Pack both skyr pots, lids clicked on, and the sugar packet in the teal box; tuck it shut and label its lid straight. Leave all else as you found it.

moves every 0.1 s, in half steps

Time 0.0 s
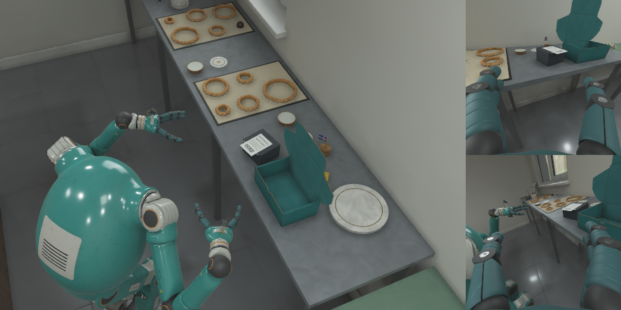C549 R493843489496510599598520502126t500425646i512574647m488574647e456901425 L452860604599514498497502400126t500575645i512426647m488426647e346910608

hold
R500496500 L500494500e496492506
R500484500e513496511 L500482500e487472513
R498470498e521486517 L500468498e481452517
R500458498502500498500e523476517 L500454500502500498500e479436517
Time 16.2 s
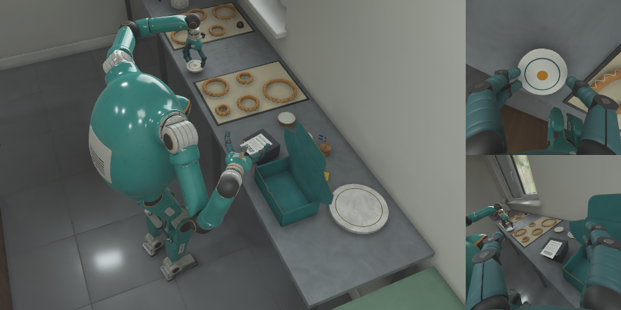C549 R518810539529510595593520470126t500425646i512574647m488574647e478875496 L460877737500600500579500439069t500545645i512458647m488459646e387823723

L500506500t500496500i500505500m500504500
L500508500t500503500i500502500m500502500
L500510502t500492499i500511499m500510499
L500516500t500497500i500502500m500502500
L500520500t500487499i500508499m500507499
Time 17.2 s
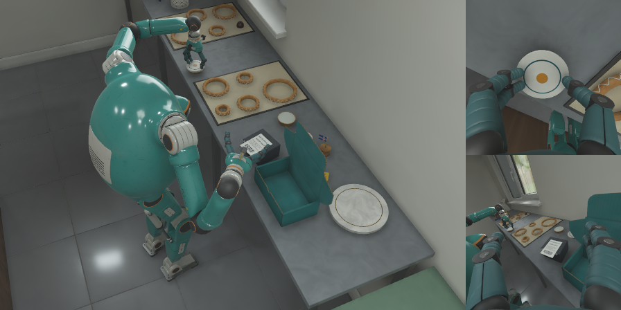C549 R518811538529510595593520470126t500425646i512574647m488574647e478875497 L461879737499600502579502439060t500539646i512462645m488463645e387825723

hold
L498528500t500504500i500494502m500492502
L498506500t500515500i500484502m500481502
L496484500t500524499i500474500m500471500
L494480502504500492500t500531497i500465498m500463497
L498484500513500487500t500518499i500478497m500481498
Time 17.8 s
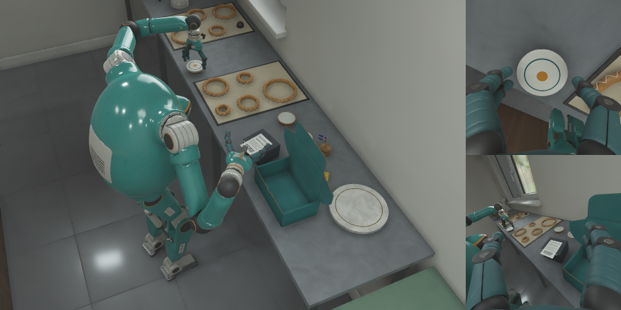C549 R518810539529510595593520470126t500425646i512574647m488574647e478875496 L460877737501600503579501439107t500561645i512438647m488436647e386823723

L496496496519500483500t500508500i500495499m500497500
L498498496525500479500t500500501i500505501m500506501
L498500498525500479500t500497501i500506501m500506501
L498500498523500481500
L498500496521500485500
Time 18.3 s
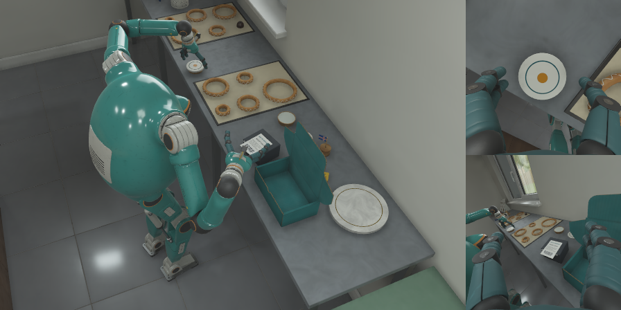C549 R518810539529510595593519470126t500425646i512574647m488574647e478875496 L460876736518596523579500439116t500567645i512434646m488434646e375821722

L498502496515500489500
L498508498506500494500
L500514500502500498500
L500514502
L500508500
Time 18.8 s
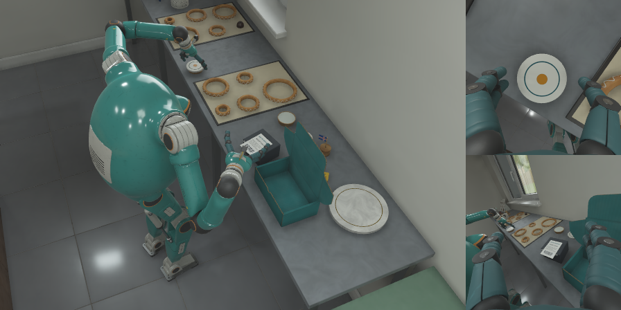C549 R518810539529510595593519470126t500425646i512574647m488574647e478875496 L460878736523593530579500439115t500566646i512435646m488434646e372821721

L500504500
hold
hold
hold
L500512500t500493500i500509500m500509500
L498522500t500489500i500513500m500513500
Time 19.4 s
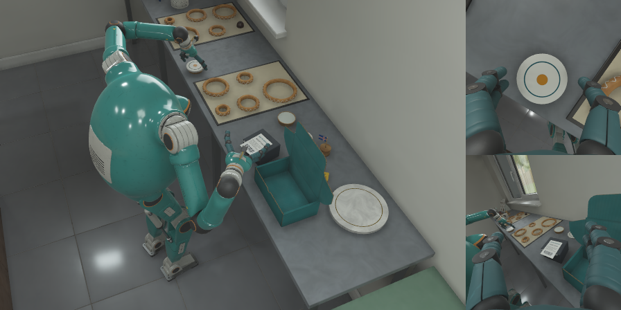C549 R518810539529510595593519470126t500425646i512574647m488574647e478875496 L460878736523593530579500439114t500566646i512435646m488435646e372822721

L498528500t500490500i500512500m500512500
L500524500t500493500i500512500m500512500
L500516498t500495500i500511500m500511500
Lt500495500i500501500m500505500
Lt500501500i500501500m500501500
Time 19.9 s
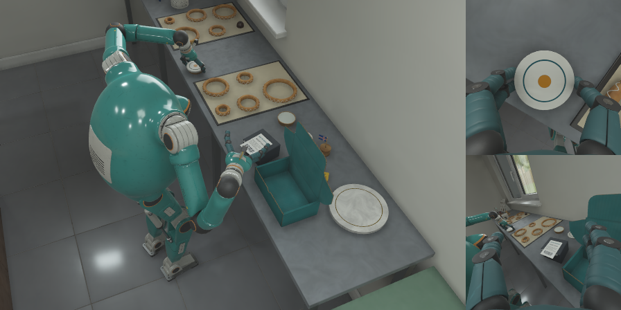C549 R518810539529510595593519470126t500425646i512574647m488574647e478875496 L460884736523593530579500439085t500554646i512451646m488453646e372824721

L500500500i500503500m500502500
Lt500497500i500508500m500505500
Lt500493501i500508500m500507500
hold
Lt500489500i500510500m500509500
Li500511500
hold
L500498500
L502484498
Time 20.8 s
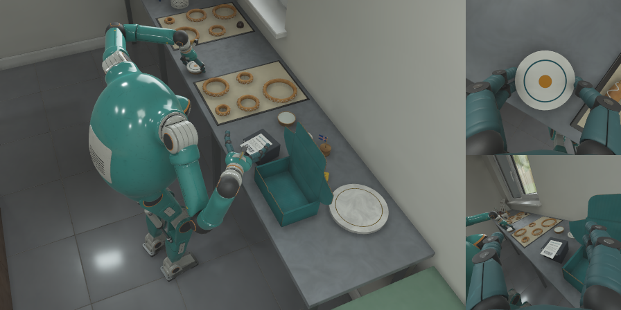C549 R518810539529510595593519470126t500425646i512574647m488574647e478875496 L460883736523593530579500439082t500554645i512454646m488455647e372824721

L502466496500498500500
L505452490500494500500
L507444478500490500500
L517438453500480500500
L528436425500466500500
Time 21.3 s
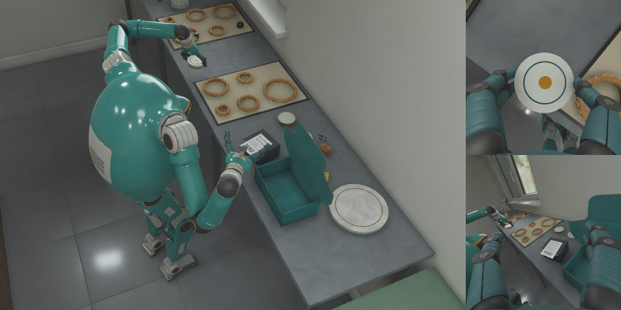C549 R518810539529510595593519470126t500425646i512574647m488574647e478875496 L463869728519593532586500449081t500554645i512454646m488457647e376821722

L539446404500456500500
L544456394498452502500e622490506
L544464390498450502500e630456501
L544462392500450500500e633438489
L542464390500450500500e632432475
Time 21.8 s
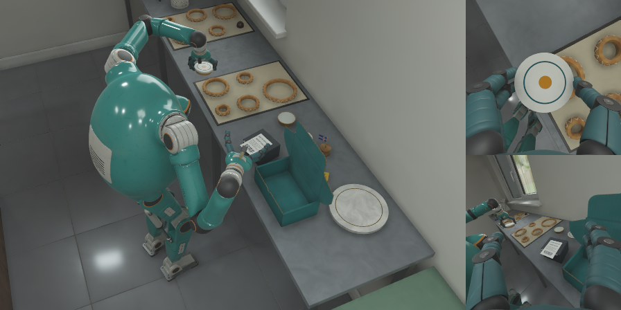C549 R518810539529510595593520469126t500425646i512574647m488574647e478875496 L473858700503593538600500491081t500554645i512454646m488457647e407815722

L544462390498448500500e628420461
L544460392498448500500e619412448
L544462392498450500500e608408436
L541464398498452500500e592410429
L537466406498456500500e576416426
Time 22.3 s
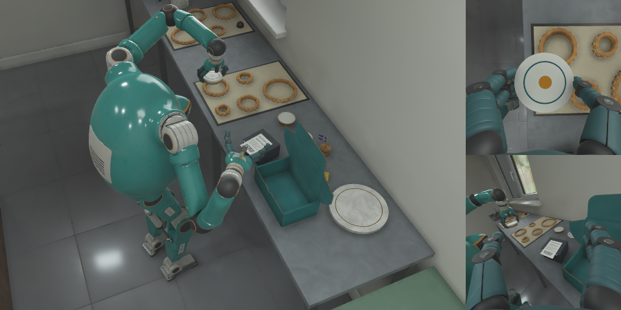C549 R518810539529510595593519469126t500425646i512574647m488574647e478875497 L483849674488593536595500533081t500554645i512454646m488457647e438792707

L528474425498466500500e553436437
L519480449500476500500e533454454
L509490474498488500500e515476475
L504498492498496500500
hold
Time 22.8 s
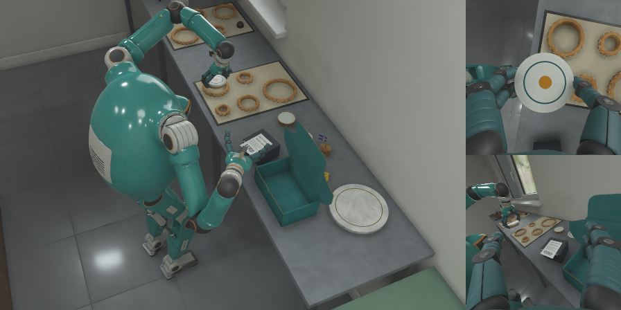C549 R518810539529510595593519470126t500425646i512574647m488574647e478875497 L487844662481593532586500550081t500554645i512454646m488457647e446781697

hold
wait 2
B499497494
B498492484
L500498498 B498487472
B497482461
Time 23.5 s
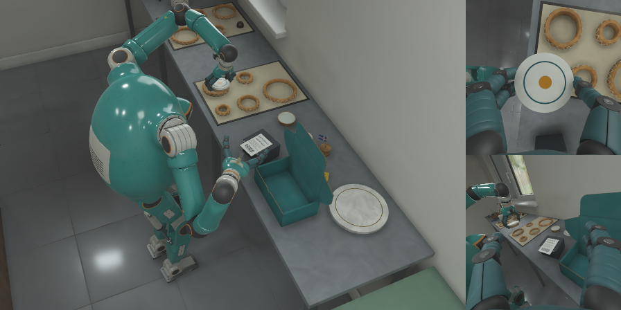C549 R517810532533510594592519465126t500425646i512574647m488574647e475875491 L492844657483593533589500546081t500554645i512454646m488457647e452782693

B495477452
B494473443
B494470435
B493467429
B492465424
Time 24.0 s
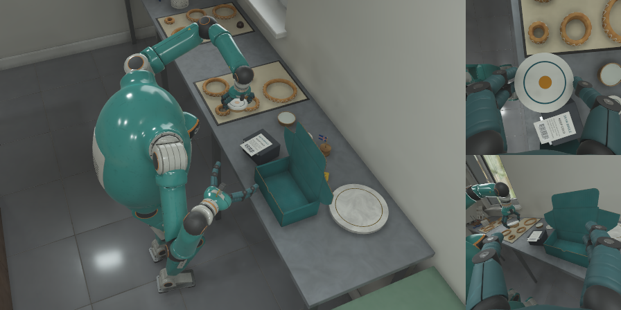C549 R506810494555510583580520444126t500425646i512574647m488574647e458875467 L513844621491593536597500523081t500554645i512454646m488457647e480782669

B491464422
B491464422
B492464423
B492466425
B493468429
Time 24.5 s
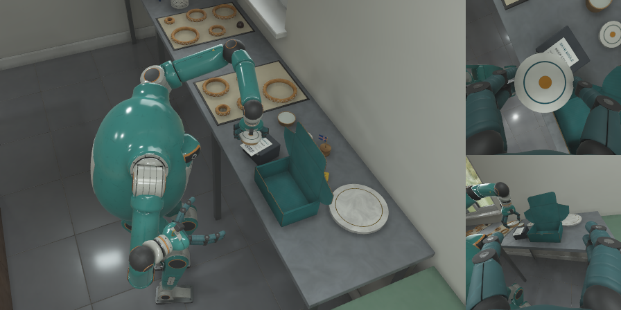C549 R481810454577510563561520423126t500425646i512574647m488574647e427875443 L524844574502593538600500494081t500554645i512454646m488457647e506782630

B494470436
B495473444
B495478453
B496483462
B498488473
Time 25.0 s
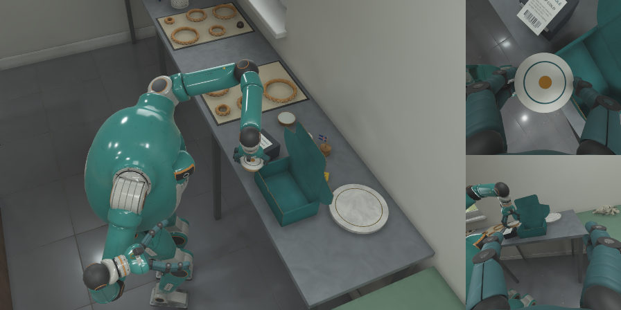C549 R460810433587510548546520413126t500425646i512574647m488574647e403875432 L524844544509593537597500476081t500554645i512454646m488457647e518782599

B499493485
hold
hold
hold
hold
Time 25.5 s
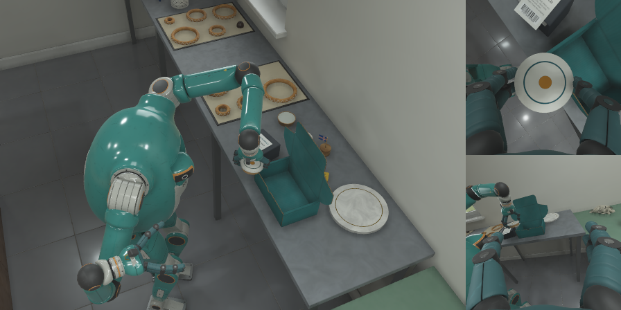C549 R458810432588510547545519413126t500425646i512574647m488574647e400875431 L524844542509593536597500475081t500554645i512454646m488457647e519782595

hold
hold
hold
hold
L518504499e498492496
L540510496500502500500e496488492
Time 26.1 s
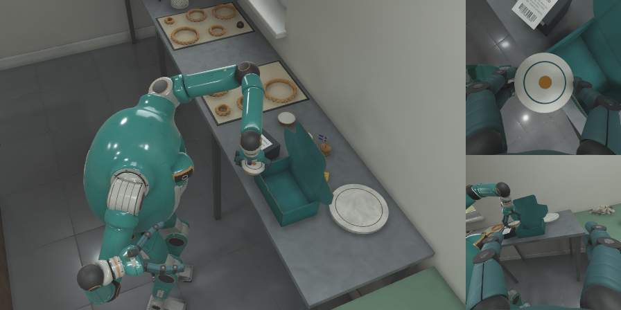C549 R458810432588510547545520413126t500425646i512574647m488574647e400875430 L527845541509593536597500475081t500554645i512454646m488457647e519781595

L564518495500504500500e501500488
L578522494500504500500
L584526494500504500500
L581522492498506498500
L562516495
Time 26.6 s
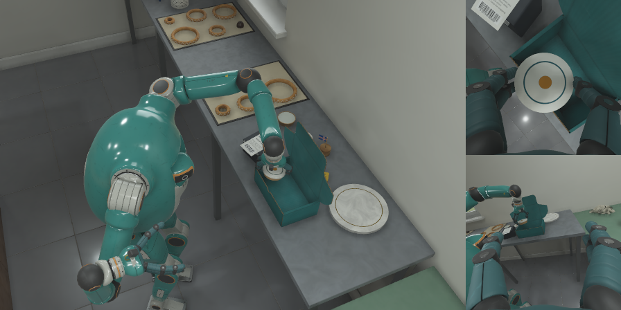C549 R458810432588510547545520413126t500425646i512574647m488574647e400875430 L547851540511593536596500471081t500554645i512454646m488457647e520785590

L540510496
L520506499500502500500
L508502498
hold
L500500500500500498500
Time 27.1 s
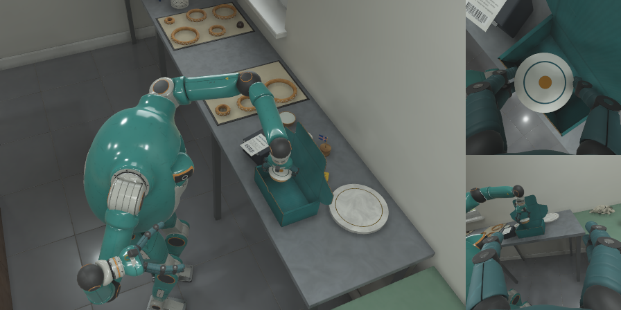C549 R458810432588510547545519413126t500425646i512574647m488574647e400875430 L551852539511593536595500470081t500554645i512454646m488457647e520787588

hold
hold
L509512517
L518528533500502500500
L524550545
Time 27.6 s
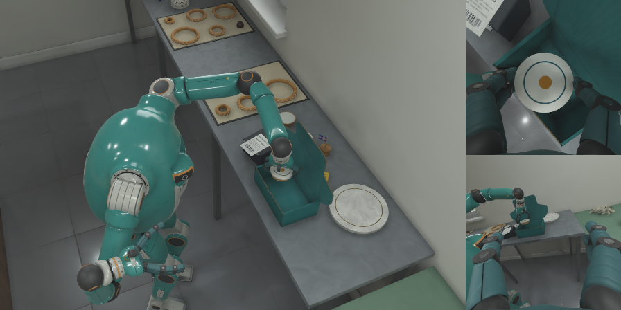C549 R458810432588510547545520413126t500425646i512574647m488574647e400875430 L553855543512593536595500469081t500554645i512454646m488457647e521788591

L524568543
L515580527
L505584510
L500570500
L500554500
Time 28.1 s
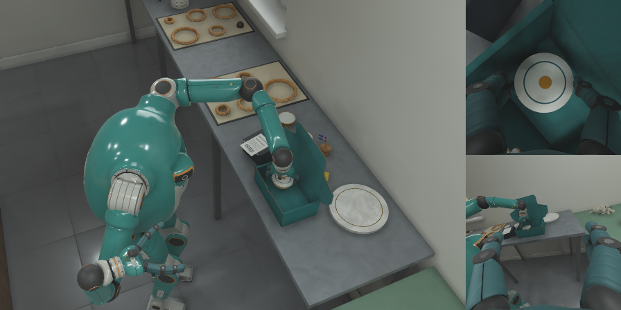C549 R458810432588510547545520413126t500425646i512574647m488574647e400875430 L557875549512593536595500469081t500554645i512454646m488457647e523799594

L500538498
L498528500
L498516500
L500506500
hold
hold
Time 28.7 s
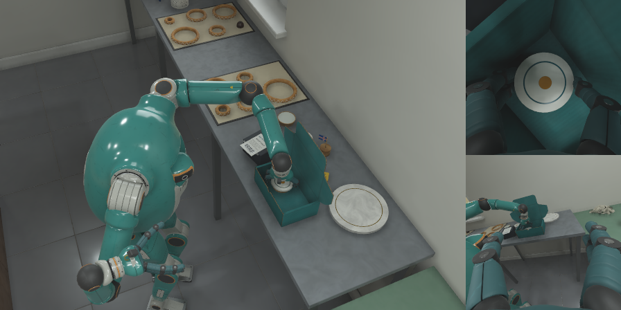C549 R458810432588510547545519413126t500425646i512574647m488574647e400875430 L556881549512593536595500469081t500554645i512454646m488457647e523803594

Lt500492501i500507500m500504500
Lt500497500i500502500m500501500
Lt500501500i500499500m500499500
Lt500502500i500498500m500498500
Lt500503500i500497500m500497500
Lt500504500i500496500m500496500
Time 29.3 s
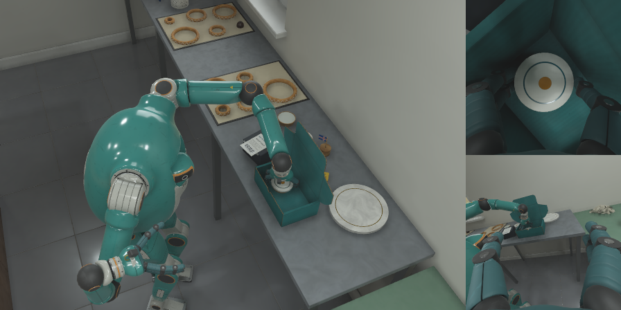C549 R458810432588510547545520413126t500425646i512574647m488574647e400875430 L556881549512593536595500469087t500557645i512451646m488454647e523803594

L500498500t500502500i500495500m500491500
Lt500498500m500491499
Lm500493499
Lt500497500m500498500
Lt500498500m500501500
hold
L500494500m500502500
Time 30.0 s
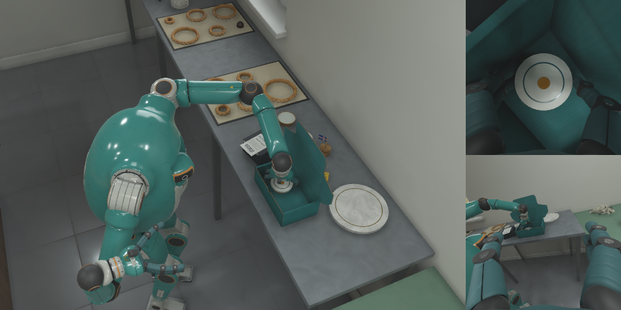C549 R458810432588510547545520413126t500425646i512574647m488574647e400875430 L556881549512593536595500469091t500555645i512447646m488445646e523803594

L500474500
L500452500
L500432500
L498420500
L492416496
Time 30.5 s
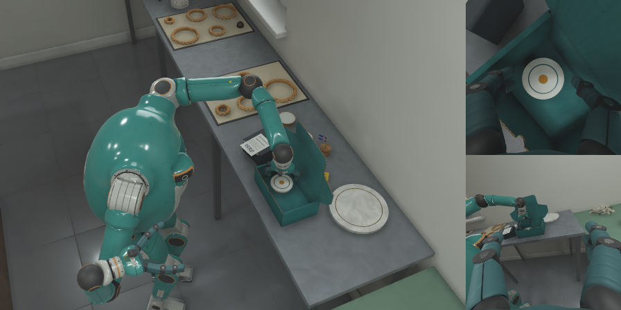C549 R458810432588510547545519413126t500425646i512574647m488574647e400875430 L556867549512593535595500469091t500555645i512447646m488447646e522795595

L484418493
L480434493
L482452493e492466498
L490476495
hold
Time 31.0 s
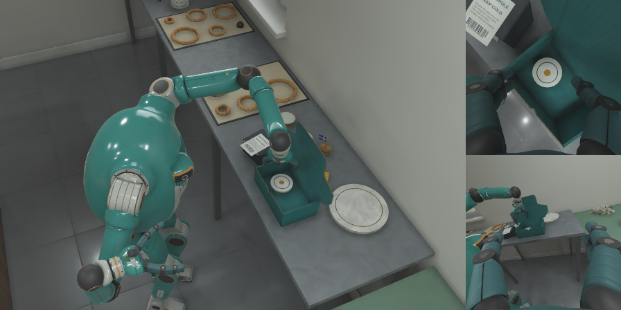C549 R458810432588510547545519413126t500425646i512574647m488574647e400875430 L552852547512593535595500469091t500555645i512447646m488447646e520786596

hold
hold
L495490522496512504500t500504500i500496500m500496500
L487480547490524505500t500511500i500487500m500488500
L484474579483536509500t500513500i500486500m500486500
